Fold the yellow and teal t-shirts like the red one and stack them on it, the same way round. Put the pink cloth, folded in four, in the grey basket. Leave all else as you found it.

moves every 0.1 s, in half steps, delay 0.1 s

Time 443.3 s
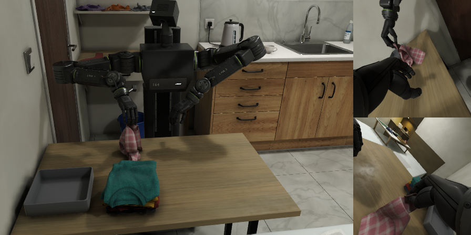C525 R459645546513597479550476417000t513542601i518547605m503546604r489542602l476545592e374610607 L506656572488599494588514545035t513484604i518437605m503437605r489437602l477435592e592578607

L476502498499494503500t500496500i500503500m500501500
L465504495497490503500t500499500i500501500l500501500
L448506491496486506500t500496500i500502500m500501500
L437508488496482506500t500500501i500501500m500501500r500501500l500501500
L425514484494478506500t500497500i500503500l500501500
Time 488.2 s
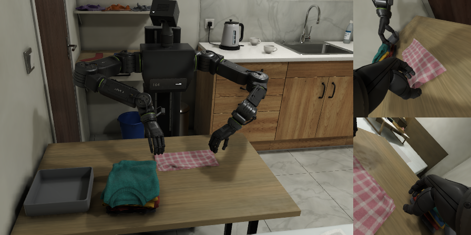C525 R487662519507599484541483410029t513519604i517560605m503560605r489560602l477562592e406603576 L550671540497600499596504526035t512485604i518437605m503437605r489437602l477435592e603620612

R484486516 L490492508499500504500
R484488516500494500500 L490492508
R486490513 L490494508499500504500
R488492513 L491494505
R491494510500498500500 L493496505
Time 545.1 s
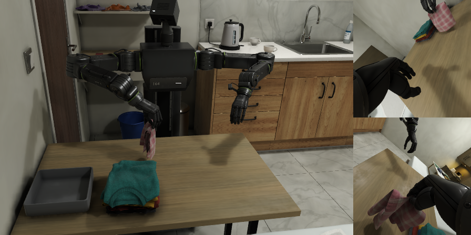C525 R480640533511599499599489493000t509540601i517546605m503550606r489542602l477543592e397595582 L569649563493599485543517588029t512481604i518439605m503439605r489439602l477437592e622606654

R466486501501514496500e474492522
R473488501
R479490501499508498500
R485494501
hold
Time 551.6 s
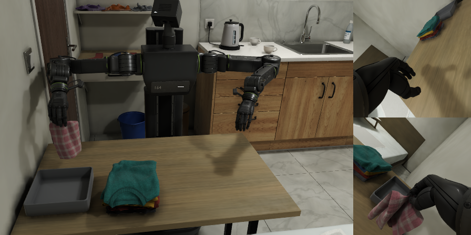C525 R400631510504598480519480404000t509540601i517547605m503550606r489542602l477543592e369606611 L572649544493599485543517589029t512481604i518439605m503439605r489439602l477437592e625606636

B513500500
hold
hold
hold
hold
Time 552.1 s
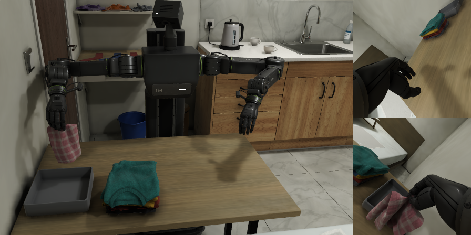C525 R401630504504598479519479404000t509540601i517547605m503550606r489542602l477543592e370607604 L573648539493598484543517588029t512481604i518439605m503439605r489439602l477437592e626606629

hold
hold
hold
hold
hold
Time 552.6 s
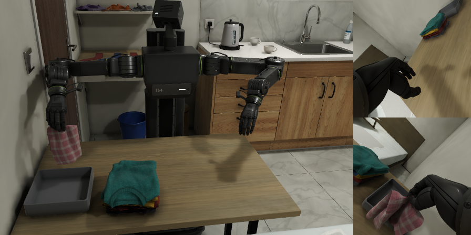C525 R401630503504598480519479404000t509540601i517547605m503550606r489542602l477543592e370606604 L574649538493599485543517588029t512481604i518439605m503439605r489439602l477437592e626606629

hold
hold
hold
hold
hold
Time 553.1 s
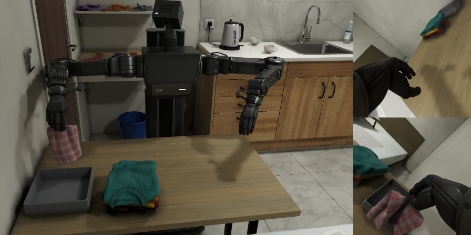C525 R401630503504598480519479404000t509540601i517547605m503550606r489542602l477543592e370606604 L574649538493599485543517588029t512481604i518439605m503439605r489439602l477437592e626606629

hold
hold
hold
hold
hold
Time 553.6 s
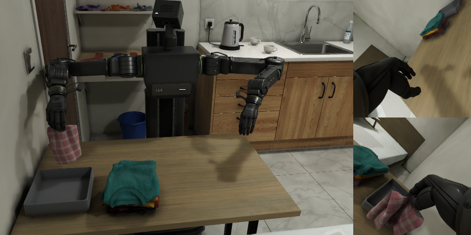C525 R401630503504598480519479404000t509540601i517547605m503550606r489542602l477543592e370606604 L574649538493599485543517588029t512481604i518439605m503439605r489439602l477437592e626606629

hold
hold
hold
hold
hold
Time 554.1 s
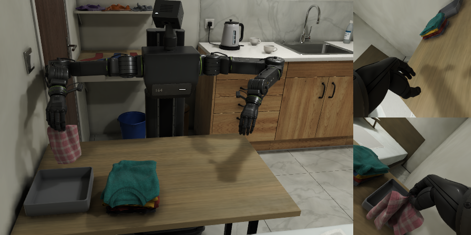C525 R401630503504598480519479404000t509540601i517547605m503550606r489542602l477543592e370606604 L574649538493599485543517588029t512481604i518439605m503439605r489439602l477437592e626606629

hold
hold
hold
hold
R500500500
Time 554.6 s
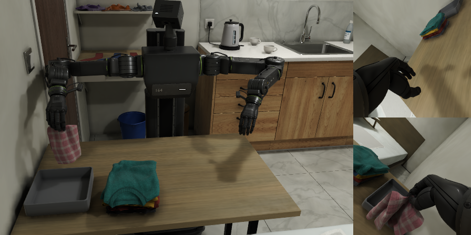C525 R401630503504598480519479404000t509540601i517547605m503550606r489542602l477543592e370606604 L574649538493599485543517588029t512481604i518439605m503439605r489439602l477437592e626606629

R501502497
R501506496
R499510492
R499514485503502501500
R500518481
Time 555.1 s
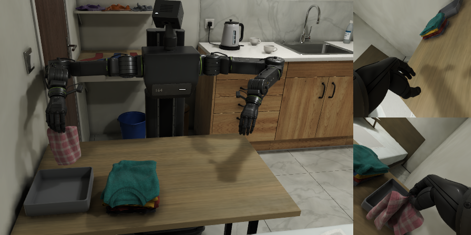C525 R401632502504598480519479404000t509540601i517547605m503550606r489542602l477543592e370606603 L574649538493599485543517588029t512481604i518439605m503439605r489439602l477437592e626606629

R500524477
R500526475503502501500
R500528475
R500528475503502501500
R502528474503502501500
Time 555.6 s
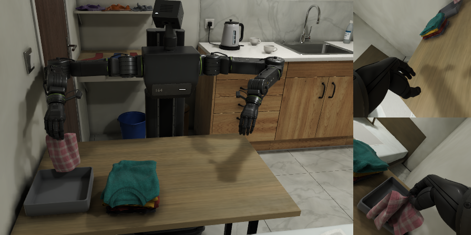C525 R401637497503598482518482403000t509540601i517547605m503550606r489542602l477543592e371605599 L574649538493599485543517588029t512481604i518439605m503439605r489439602l477437592e626606629

R502528474504502501500
R502528476
R502530476504502501500
R502530476
R504530475503502501500
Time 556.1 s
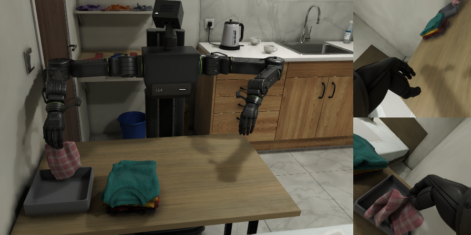C525 R401643492503599485517484403000t509540601i517547605m503550606r489542602l477543592e373603593 L574649538493599485543517588029t512481604i518439605m503439605r489439602l477437592e626606629

R503530473503500501500
R504528475504500501500
R502530476
R504530475504502501500
R504530475
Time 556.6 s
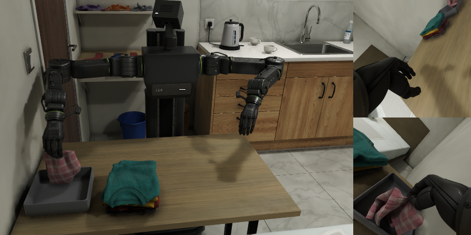C525 R402649487502599487517487402000t509540601i517547605m503550606r489542602l477543592e375603587 L574649538493599485543517588029t512481604i518439605m503439605r489439602l477437592e626606629

R503528473503502501500
R503528473503502501500
R503528473504500501500
R505526473504500501500
R505526471
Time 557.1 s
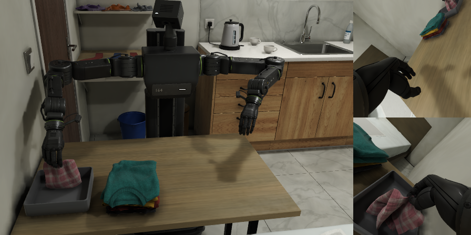C525 R403655481502599490516490402000t509540601i517547605m503550606r489542602l477543592e379603581 L574649538493599485543517588029t512481604i518439605m503439605r489439602l477437592e626606629

R505526471503500501500
R505526471503500501500e527496463
R505526471503500501500e529496460
R505524471503500501500e529504460
R505524471503500501500e529508462
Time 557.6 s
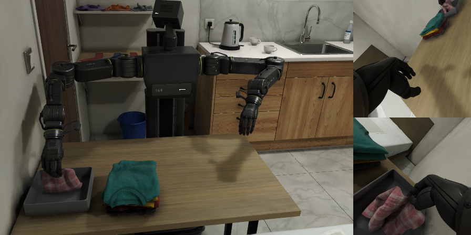C525 R403660475501600493516493402000t509540601i517547605m503550606r489542602l477543592e383603574 L574649538493599485543517588029t512481604i518439605m503439605r489439602l477437592e626606629

R505526473503500501500
R505526473503502501500
R505528473
R504528475
R504530475500500500500
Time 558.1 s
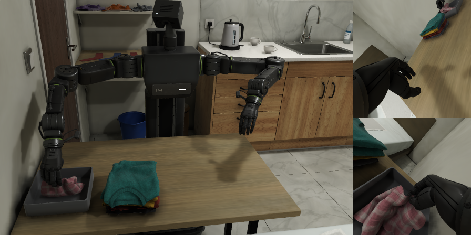C525 R404666470501600495516495401000t509540601i517547605m503550606r489542602l477543592e389605567 L574649538493599485543517588029t512481604i518439605m503439605r489439602l477437592e626605629

R505530477
R505532477
R504530482498500501500
R504530486
R501526491
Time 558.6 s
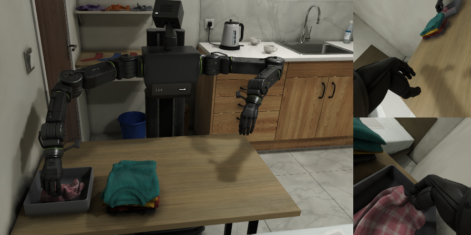C525 R405672465501600495516495401000t509540601i517547605m503550606r489542602l477543592e394609562 L574649538493599485543517588029t512481604i518439605m503439605r489439602l477437592e626605629

R502522493496500499500
R501516496
R501510497
hold
hold
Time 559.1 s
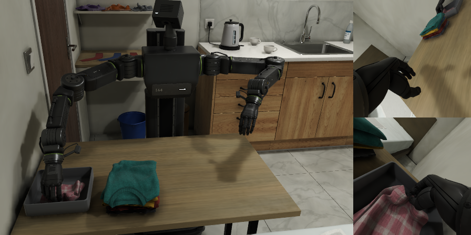C525 R405676463501600493516493401000t509540601i517547605m503550606r489542602l477543592e396612560 L574649538493599485543517588029t512481604i518439605m503439605r489439602l477437592e626605629

R501500502
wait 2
R501500502
hold
R501502502
R499504503
R499508503
R499508503
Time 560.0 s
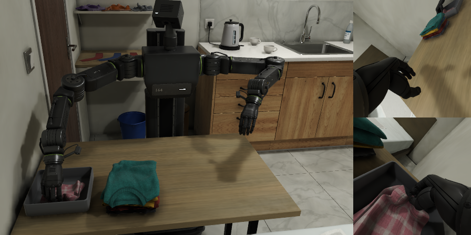C525 R405677463501600493516493401000t509540601i517547605m503550606r489542602l477543592e397613560 L574649538493599485543517588029t512481604i518439605m503439605r489439602l477437592e626605629

R501510502
R501510502
R501510502
Rm501490495
hold
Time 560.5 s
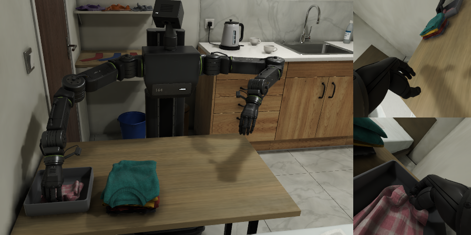C525 R405678463501600493516493402000t509540601i517547605m503550606r489542602l477543592e397613560 L574649538493599485543517588029t512481604i518439605m503439605r489439602l477437592e626605629

hold
hold
hold
hold
hold
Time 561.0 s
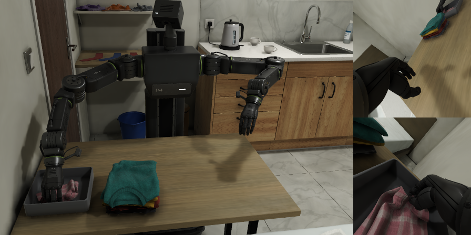C525 R405679463501600493516493401000t509540601i517547605m503550606r489542602l477543592e397614560 L574649538493599485543517588029t512481604i518439605m503439605r489439602l477437592e626605629

hold
R499500504t507518491i499484493m501491496r500501500l500501500
R500500506t505506498i500492497m501495498r500504500l499504500
Rt504493503i500501499m501499499r500506500l500504500
R500498506t503489504i500503500m500500499r500507500l500505500
R500498506t504484504i499505500m500503499r500507500l500505500
R500498506502500499500i500504500m500502500l500506500
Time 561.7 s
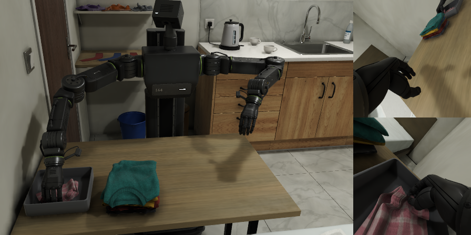C525 R405679464501600493516493401001t511535603i518548605m504549605r489547602l477547592e397614560 L574649538493599485543517588029t512481604i518439605m503439605r489439602l477437592e626605629

R501498508t501492500i500505500m500504500r500506500l500506500
Rt499499500i500501500m500501500r500503500
R499498509t499498499i500504500m500504500r500505500l500506500
Rt499499500i500502500r500503500l500504500
R498500507501500502500t500496500i500504500m500505500r500504500l500505500
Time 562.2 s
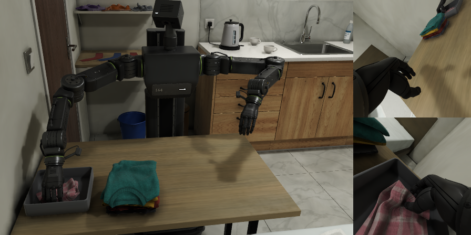C525 R405679464501600494516494401017t513524605i518554605m503553605r489554602l477555592e396613561 L574649538493599485543517588029t512481604i518439605m503439605r489439602l477437592e626605629

R500500506t500498500m500502500r500502500l500502500
R500498506t500495500i500504500m500504500r500504500l500504500
R500498506
R500498506502500499500t500497500
R499498504i500501500
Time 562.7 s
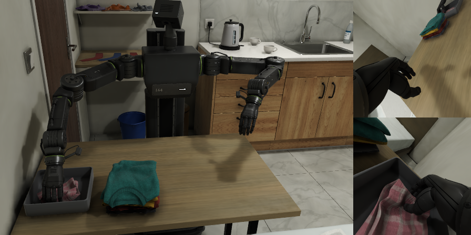C525 R405679465501600494516494401027t512520604i518559605m503559605r489560602l477561592e395613561 L574649538493599485543517588029t512481604i518439605m503439605r489439602l477437592e626605629

hold
hold
hold
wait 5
R501498502498500501500
R501496502i500501500m500501500l500501500
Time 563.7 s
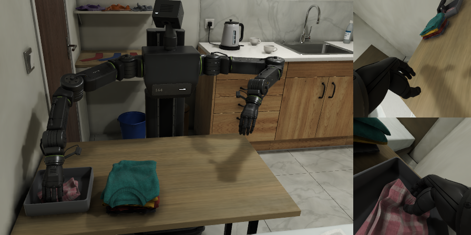C525 R405679466501600495516495401029t512519604i518560605m503560605r489561602l477562592e395613561 L574649538493599485543517588029t512481604i518439605m503439605r489439602l477437592e626605629

R500492500496500499500
R500488500493500498500t500499500r500501500l500501500
R502484499493500498500
R502480499491500499500t500499500i500501500m500501500l500501500
R502476499493500498500
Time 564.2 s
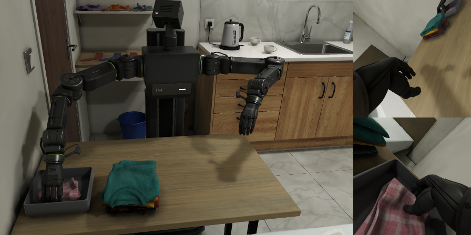C525 R405677465501600492516492402031t512518604i518561605m503561605r489561602l477563592e394612562 L574649538493599485543517588029t512481604i518439605m503439605r489439602l477437592e626605629

R500474500493500498500t500499500r500501500
R500472500
R500472500496500499500l500501500e496484501
R501470502496500499500
R501472502496500499500
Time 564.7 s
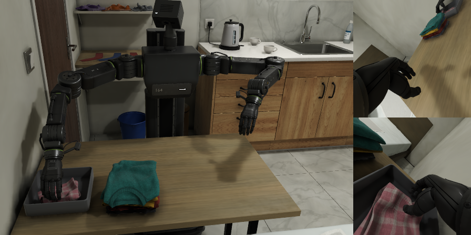C525 R405673464502599488516488402032t512517604i518562605m503562605r489562602l477564592e392611563 L574649538493599485543517588029t512481604i518439605m503439605r489439602l477437592e626605629

R501470504
R499472504
R499472504
R499472504
R500472506
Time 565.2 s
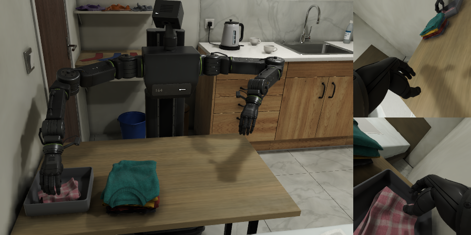C525 R405667465502599486516486402032t512517604i518562605m503562605r489562602l477564592e391608565 L574649538493599485543517588029t512481604i518439605m503439605r489439602l477437592e626606629

R501472508
R500472511
R500472511
R500472511
R500476511
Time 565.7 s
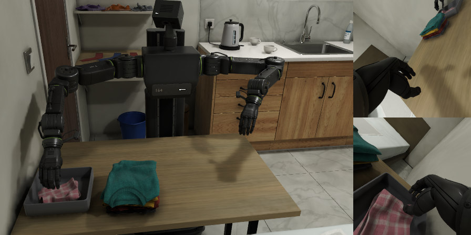C525 R405662466502599486516486402032t512517604i518562605m503562605r489562602l477564592e389605567 L574649538493599485543517588029t512481604i518439605m503439605r489439602l477437592e626606629

R499478509
R499482509
R500486506
R500490506
hold
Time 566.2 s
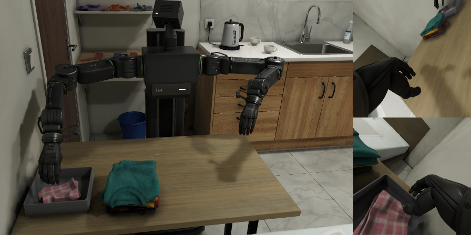C525 R405659467502599486516486402032t512517604i518562605m503562605r489562602l477564592e388604568 L574649538493599485543517588029t512481604i518439605m503439605r489439602l477437592e626606629

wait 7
Rt500499500i500501500m500501500
R499500504t500498500m500502500r500501500l500501500
R500504506500498500500i500501500
R499508509503496501500t501497500i500502500m500502500r500503500l500502500
R500512511503494501500i500502500
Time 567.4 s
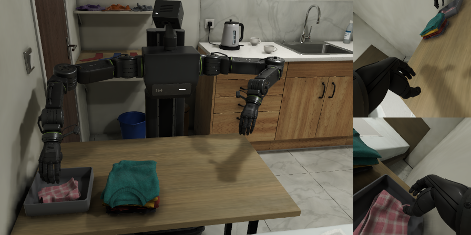C525 R405659468502599486516486402035t512516604i518563605m503563605r489563602l477565592e387604569 L574649538493599485543517588029t512481604i518439605m503439605r489439602l477437592e626606629

R498514513504494501500t500497500i500503500m500502500r500503500l500502500
R500518517504492501500m500502500l500503500
R498520518505492502500t500498500i500502500m500502500r500502500
R498520518505490502500t500497500i500503500m500503500r500503500l500503500
R500522517505490502500
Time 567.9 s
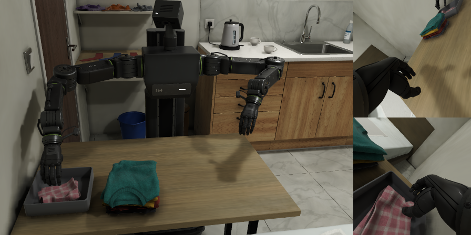C525 R404662470502599489521489403042t512512604i518566605m503566605r489567602l477569592e387605569 L574649538493599485543517588029t512481604i518439605m503439605r489439602l477437592e626606629

R500522517506490500500t500497500i500503500m500503500r500503500l500503500
R501522516506490500500
R501522515506490500500t500497500i500503500m500503500r501503500l501502500
R501524515505490502500l500501500
R502524512505490502500t500496500i500504500m500504500r500504500l500503500
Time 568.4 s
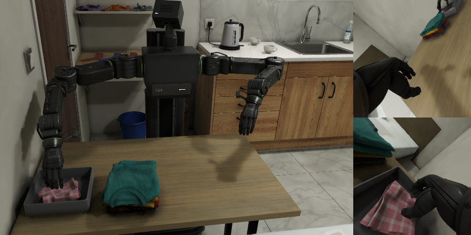C525 R404667473502600494528493404049t512509604i518570605m503570605r489571602l477573592e386607570 L574649538493599485543517588029t512481604i518439605m503439605r489439602l477437592e626606629

R502524512505490502500t500498500i500502500m500502500r500502500l500502500
R502524512504492501500t500497500i500503500m500503500r500503500l500503499
R502524512504492501500
R504526511504492501500t500497500i500503500m500503500r500502500l500502499
R503528509505492502500r500502500l500501500e509506490
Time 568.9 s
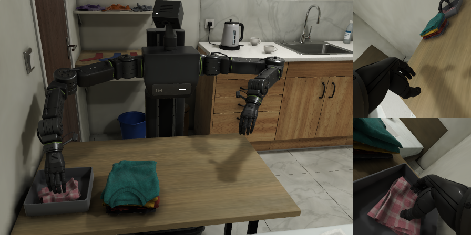C525 R405672475501600497533497406057t512505604i518574605m503574605r490575602l477576591e387609569 L574649538493599485543517588029t512481604i518439605m503439605r489439602l477437592e626606629

R505526509505492502500t500498500i500502500m500502500r500502500
R507524508503492503500t500498500
R512520511503492501500l500501500
R515516512
R520510514500494500500
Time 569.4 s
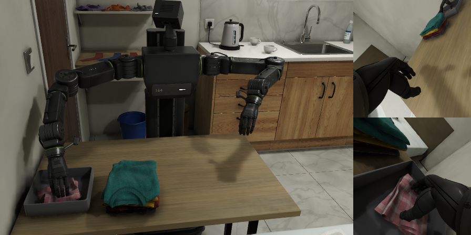C525 R406677477500600500539500408062t512502604i518576605m503576605r490577602l477577591e388610568 L574649538493599485543517588029t512481604i518439605m503439605r489439602l477437592e626606629

R524506515
R529502515
R531500515
R528500514
R520498510
